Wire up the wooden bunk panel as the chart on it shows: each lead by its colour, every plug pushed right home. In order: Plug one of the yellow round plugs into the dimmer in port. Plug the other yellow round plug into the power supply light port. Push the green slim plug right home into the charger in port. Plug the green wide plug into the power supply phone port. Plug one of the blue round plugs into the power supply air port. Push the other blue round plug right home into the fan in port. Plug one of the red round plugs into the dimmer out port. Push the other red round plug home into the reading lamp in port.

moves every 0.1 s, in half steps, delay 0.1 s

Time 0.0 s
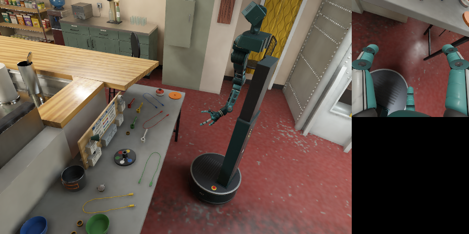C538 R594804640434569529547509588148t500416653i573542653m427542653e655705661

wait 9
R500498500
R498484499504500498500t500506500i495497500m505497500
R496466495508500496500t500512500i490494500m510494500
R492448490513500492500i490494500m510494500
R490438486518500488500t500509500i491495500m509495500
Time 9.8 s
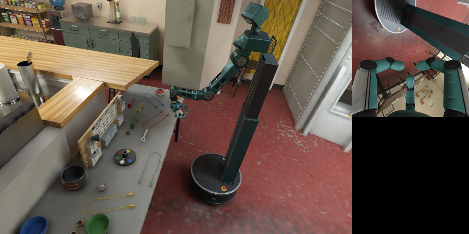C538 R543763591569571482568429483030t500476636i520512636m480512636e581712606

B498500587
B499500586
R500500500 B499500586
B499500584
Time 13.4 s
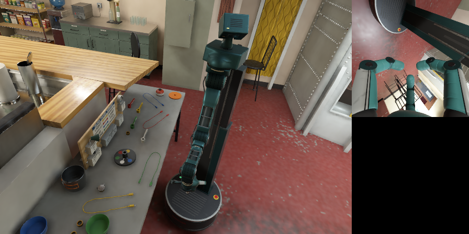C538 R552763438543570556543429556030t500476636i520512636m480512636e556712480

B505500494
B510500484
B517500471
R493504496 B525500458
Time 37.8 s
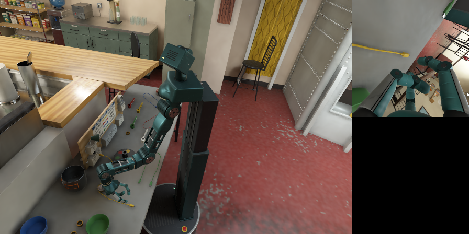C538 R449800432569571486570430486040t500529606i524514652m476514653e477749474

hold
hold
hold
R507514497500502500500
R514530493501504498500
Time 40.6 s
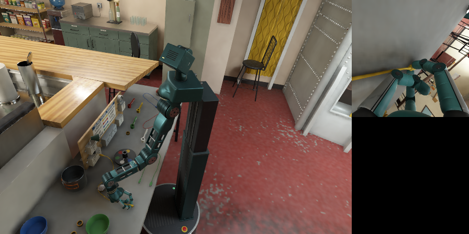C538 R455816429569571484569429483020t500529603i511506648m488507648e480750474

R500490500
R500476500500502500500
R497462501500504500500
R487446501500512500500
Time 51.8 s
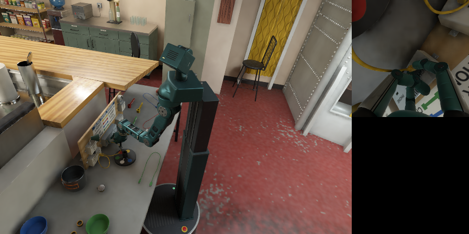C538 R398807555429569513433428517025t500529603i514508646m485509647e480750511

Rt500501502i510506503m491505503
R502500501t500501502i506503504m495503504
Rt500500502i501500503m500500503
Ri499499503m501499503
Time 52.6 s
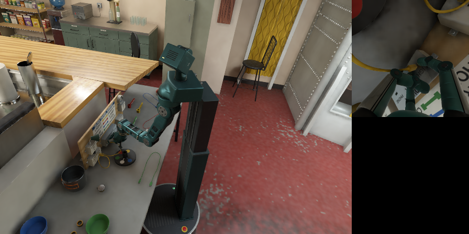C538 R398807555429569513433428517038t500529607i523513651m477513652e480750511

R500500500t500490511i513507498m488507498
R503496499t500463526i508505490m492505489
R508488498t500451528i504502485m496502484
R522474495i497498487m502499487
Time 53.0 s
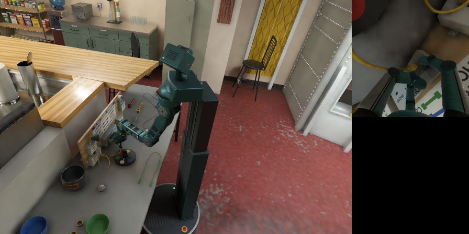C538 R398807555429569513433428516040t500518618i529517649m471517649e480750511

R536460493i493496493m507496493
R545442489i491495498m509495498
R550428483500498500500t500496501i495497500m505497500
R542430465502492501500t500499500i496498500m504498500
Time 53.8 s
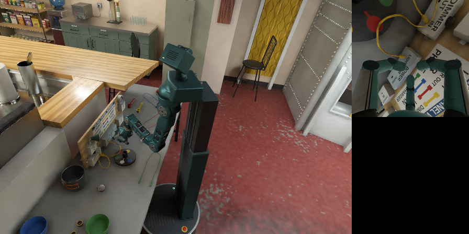C538 R410786542426567508433426509027t500481636i520512636m480512636e492754502

R475482371506460509500t500497501i500500501m500500501
R480482367505458511500t500501500i499499500m501500500
R484482367503458509500t500499501i502501502m499501502
R490480366502458511500
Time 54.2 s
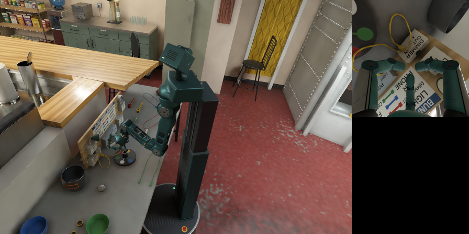C538 R406782515423563490438422487024t500480636i518510635m482510635e497755496

R496480365502458511500
R503482365502458508500
R507482366502458508500
R512484366502458508500
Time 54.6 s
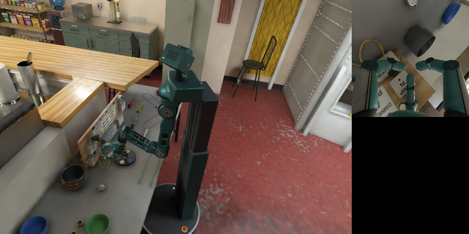C538 R405778487425558469450419469026t500479636i519511636m482511637e500756493

R518486368501458506500
R525486368501458503500
R531486370501458503500
R540490371502458501500
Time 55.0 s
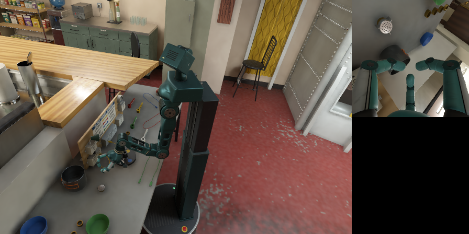C538 R409774458435556449465418455026t500479636i519511637m482511637e499756491

R546492372503460499500
R554494375504462498500
R560496379504462498500
R569498385504462498500
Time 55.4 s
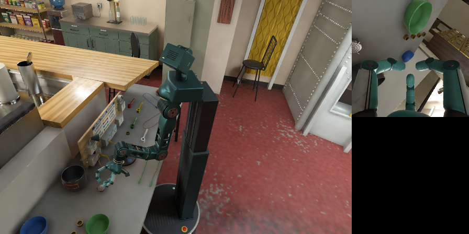C538 R419773431451557434479419445026t500479636i519511637m482511637e495755487

R577500390504464498500
R586502396504466498500
R593502399503466499500
R601502409504466501500
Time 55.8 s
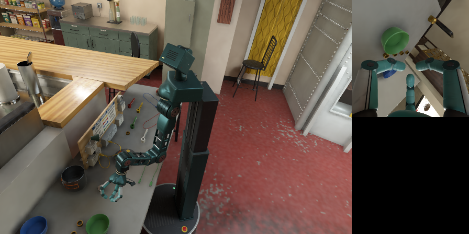C538 R435773408469560426493421439026t500479636i519511637m482511637e494754481

R609504419504468501500
R616504430502470501500
R621506441502472501500
R628504455500472500500
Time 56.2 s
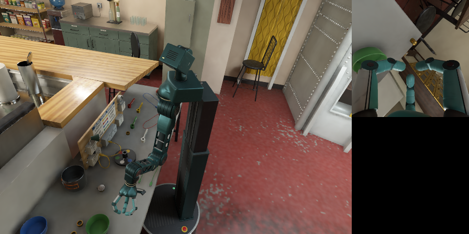C538 R458773390486562423508423436026t500479636i519511637m482511637e496754475

R631504469498474499500
R624502486498476499500
R611500499498480499500
R584500507498486496500
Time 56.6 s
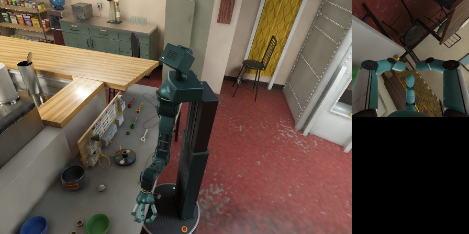C538 R485774383499562422520423439026t500479636i519511637m482511637e502754475

R554500509498490496500
R526498505
hold
hold
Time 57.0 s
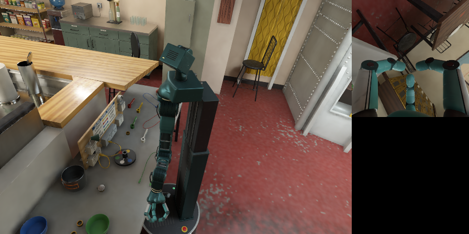C538 R498774384506561421523422441026t500479636i519511637m482511637e504755478

hold
R500500500 B499500502
B498500509
B495500519
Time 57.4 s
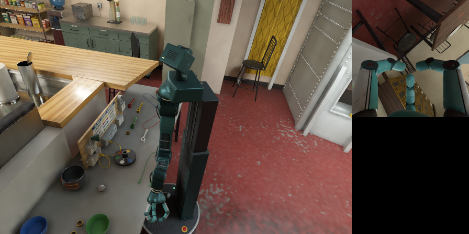C538 R499774384507561421523422442026t500479636i519511637m482511637e504755478

B492500530
R503500499 B489500540
B486499550
B484499558
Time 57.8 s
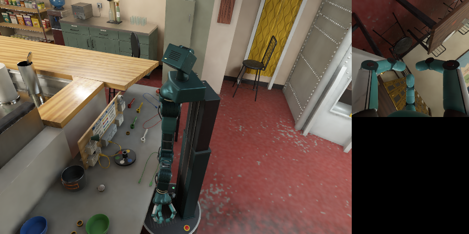C538 R507774384511561422527422443026t500479636i519511637m482511637e509755477

R503500499 B482499564
B481499570
B479499576
B478498580
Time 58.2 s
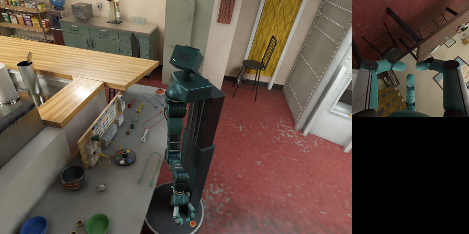C538 R538774385527561426538422449026t500479636i519511637m482511637e519755477

B477498583
B476498584
R501498503 B476498583
B477498583
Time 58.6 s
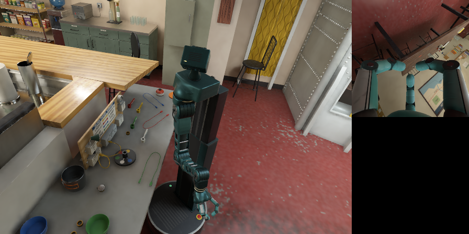C538 R573774394543561434548422460026t500479636i519511637m482511637e533755480

B478498581
B479498576
B480499571
B481499565
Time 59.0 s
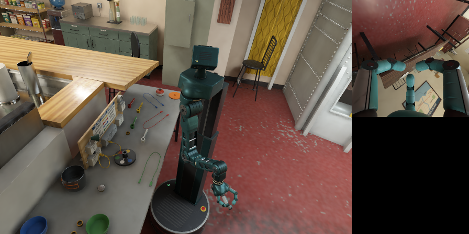C538 R605774412558561446557422472026t500479636i519511637m482511637e546755485

R498500499 B483499558
B486499551
B489499541
B492499532
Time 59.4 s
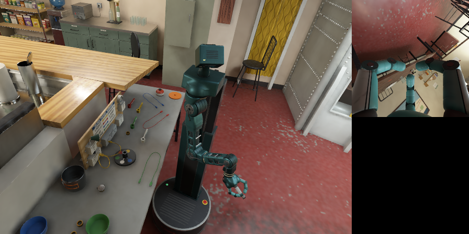C538 R625774429566561456561422482026t500479636i519511637m482511637e554755491

R497500498 B494499521
B497500511
B496500500
R498500499 B489500488
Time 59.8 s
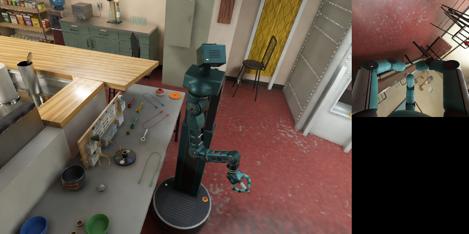C538 R631774437569561461562422487026t500479636i519511637m482511637e557755494

B477500474
R501498503 B465501459
B455502447
R501498506 B446503438
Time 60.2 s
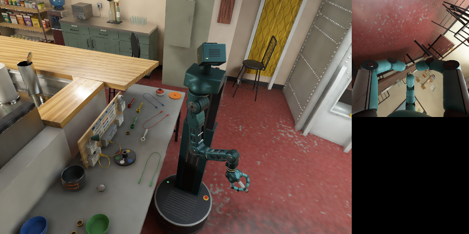C538 R629774439567561457560422483026t500479636i519511637m482511637e558755502

B440504432
B435504426
B432505423
R500500500 B430505422
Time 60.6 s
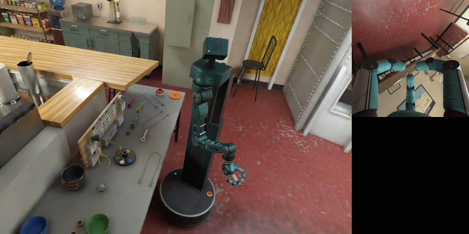C538 R622774449557561445556422472026t500479636i519511637m482511637e565755523

B432505424
B436505429
B442504435
B449503445
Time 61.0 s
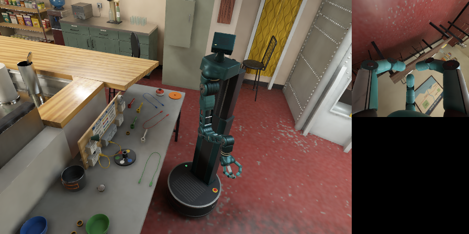C538 R617774461544561434549422460026t500479636i519511637m482511637e577755545

R501502496 B458502456
B470502467
B481501479
B493501491
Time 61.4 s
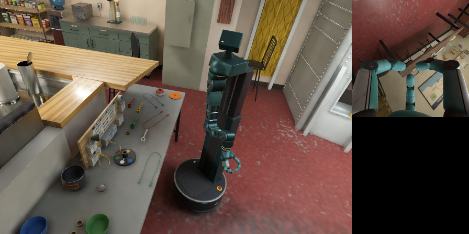C538 R616774469534561429543422454026t500479636i519511637m482511637e588755558

R498502496 B503501493
B511501484
R497500498 B517500470
B523500456
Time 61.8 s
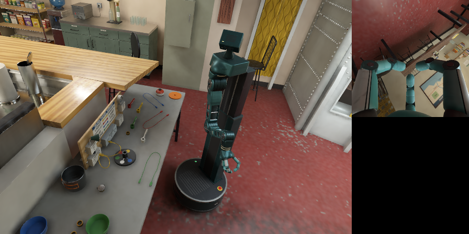C538 R613774468532561428541422452026t500479636i519511637m482511637e587755558

R496500499500500500500 B529499446
B534499437
R496500499 B539498429
B542497422
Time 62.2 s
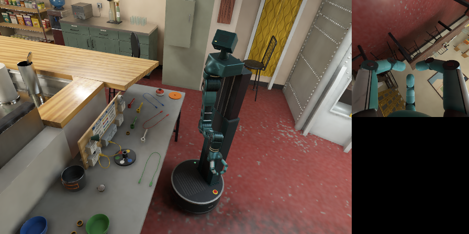C538 R592774463523561424536422448026t500479636i519511637m482511637e574755555

B545497417
R498500503 B547497415
B548496414
B547496414
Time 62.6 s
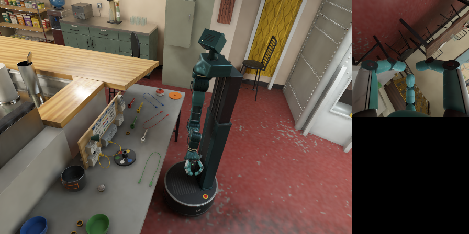C538 R544774460504561421522422441026t500479636i519511637m482511637e552755553

B545496418
B542497424
B539497430
B535497438
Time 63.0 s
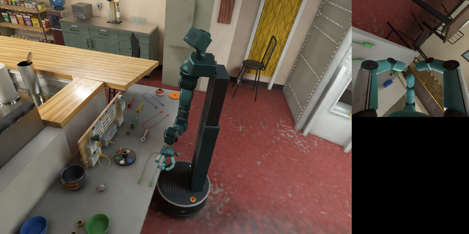C538 R500774468486561422507422437026t500479636i519511637m482511637e530755557

B530498447
R503500499 B525498459
B518499470
B511499482
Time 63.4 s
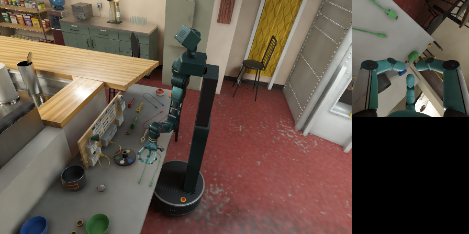C538 R472774480474561425497422437026t500479636i519511637m482511637e516755563

R504498498
R507498497
hold
hold
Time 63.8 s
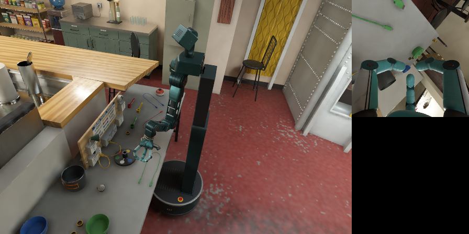C538 R466774482471561426495422437026t500479636i519511637m482511637e513755564

R497500501
hold
hold
hold
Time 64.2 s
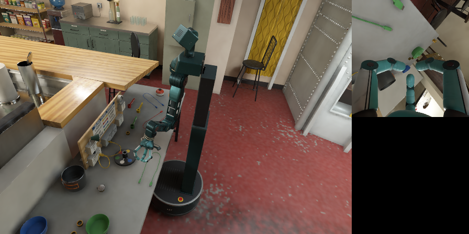C538 R467774482471561426496422437026t500479636i519511637m482511637e513755564

R500498500 B500500500
R500488500e500488500
R500472500e500472500
R500456500e500460500
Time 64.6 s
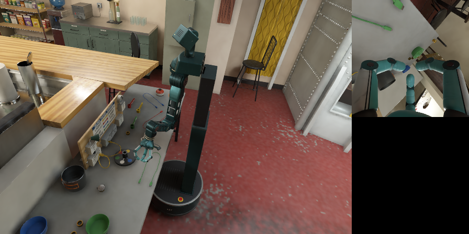C538 R467773482471561426496422437026t500479636i519511637m482511637e513754564

R500448500e498456496
R500448500e498456496
R500454500e498456499
R500460500e502456501
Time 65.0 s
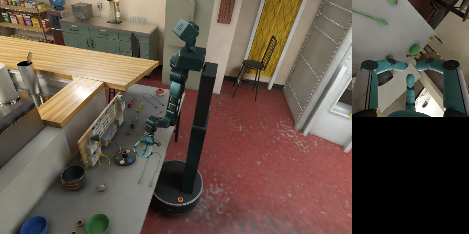C538 R467763482471561426496422437026t500479636i519511637m482511637e512745563

R500468500e504458505
Re504472505
hold
hold
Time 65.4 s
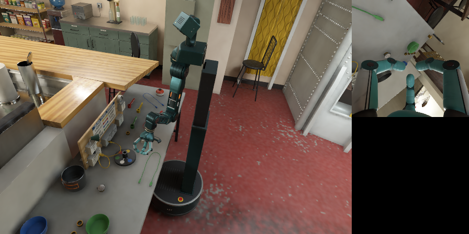C538 R467756482471561426496422437026t500479636i519511637m482511637e513737564

hold
hold
R500510500503500499500
R500528500507500497500
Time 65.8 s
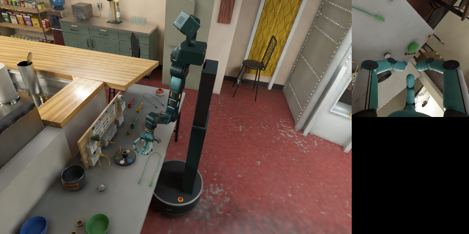C538 R467757482471561426496422437026t500479636i519511637m482511637e513737564

R500552500514500493500
R500572500520498487500
R500590500525498483500
R500598500528500483500
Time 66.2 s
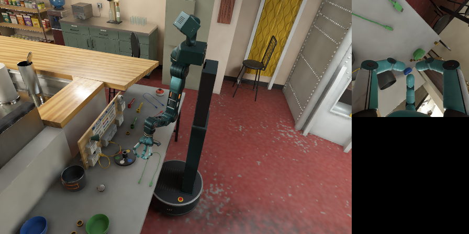C538 R467769482476571434491430429026t500479636i519511637m482511637e512737562

R502602501530500484500
R502600501529498485500
R502592501526498486500
R500584500523500487500
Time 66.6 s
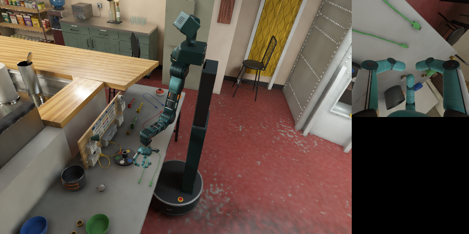C538 R467791483486585450485448416026t500479636i519511637m482511637e507735555

R499562502517500489500
R499540502512500493500
R501518503507500497500
R502506501
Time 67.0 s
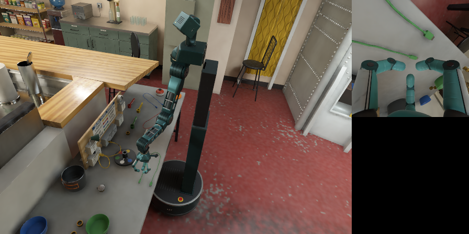C538 R467803483491591459482459411026t500479636i519511637m482511637e503732547

R502500501
hold
hold
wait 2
Rt500507507
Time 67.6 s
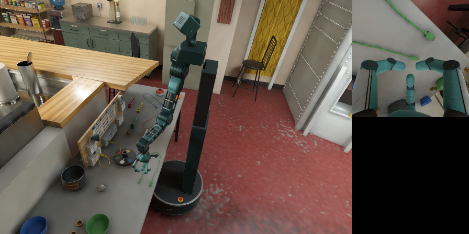C538 R467803483491591460482459411026t500479636i519511637m482511637e502731546

hold
Rt500514498
Rt500520489
Rt500519489
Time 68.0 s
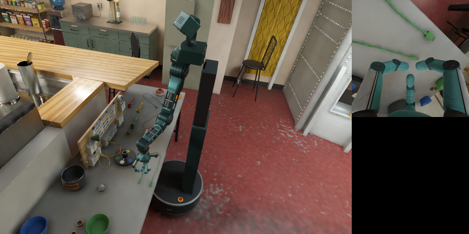C538 R467803483491591460482459411018t500490640i519511637m482511637e502731546

Rt500518487
Rt500516486
Rt500515485
Rt500514486
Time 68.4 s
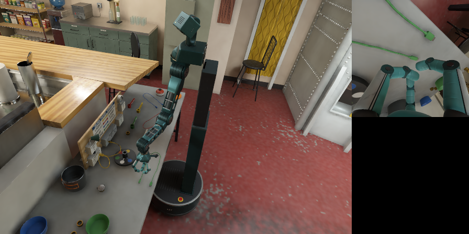C538 R467803483491591460482459411021t500513623i519511637m482511637e502731546

Rt500512487
Rt500510489
Rt500506494
hold
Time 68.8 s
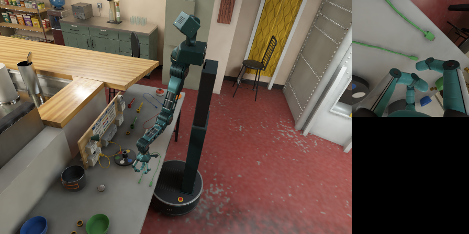C538 R467803483491591460482459411030t500528607i519511637m482511637e502731546

hold
hold
hold
Rt500500498
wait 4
Rt500500501
Rt500500502
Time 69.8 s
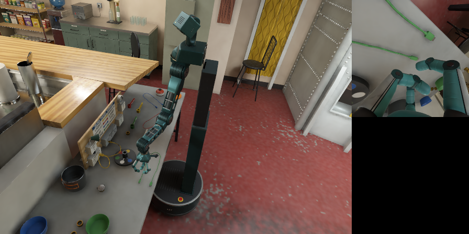C538 R467803483491591460482459411031t500530604i519511637m482511637e502731546

hold
hold
R500510500t500499498
R499524497t500499497
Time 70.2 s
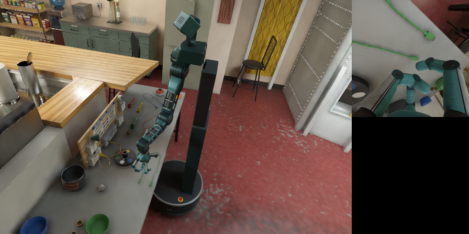C538 R467803483491591460482459411031t500530606i519511637m482511637e502731546

R496540495501498498500
R497550493
R497548493
R499542494t500500501
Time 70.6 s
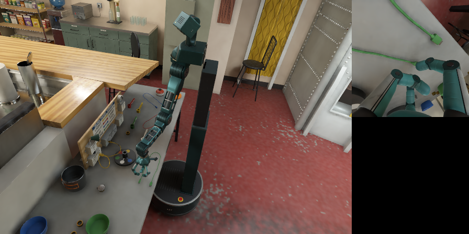C538 R467812482493592460482460410031t500529603i519511637m482511637e500729543

R498532496t500501502
R498526496
R499518497t500501502
R501510498
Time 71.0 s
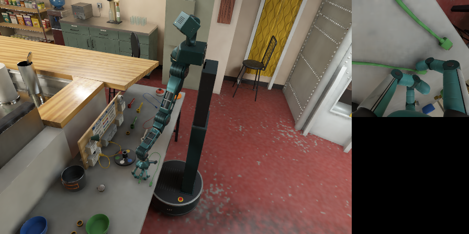C538 R467818481492591460482459410031t500529605i518511636m482510636e497726538

R502508501t500499498
R502508501
hold
Rm499501502
hold
Rt500500501
hold
